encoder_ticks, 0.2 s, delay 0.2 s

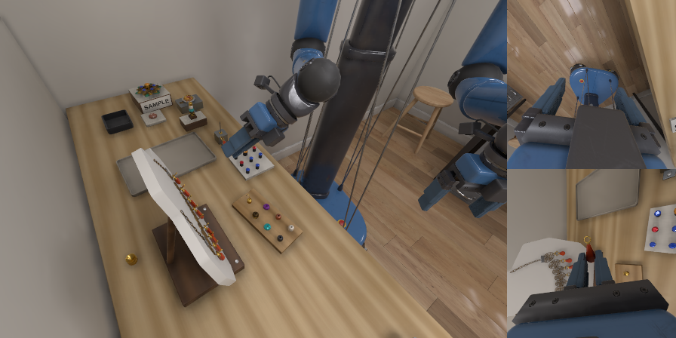R joints 0 -12 120 -44 -92 -56, 401 -372 155, 20 -69 -70, -66 43 -62, 17. L joints -18 7 106 0 -114 18, 451 96 121, 0 0 -100, 0 -100 0, 94. Torso joints 802. Base. Camera 773 -291 509, -67 -6 -74, -13 99 4
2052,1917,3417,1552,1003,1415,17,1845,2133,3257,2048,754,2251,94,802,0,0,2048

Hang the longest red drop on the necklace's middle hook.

1983,1922,3340,1504,1139,1066,0,1845,2133,3257,2048,754,2251,94,802,0,0,2048
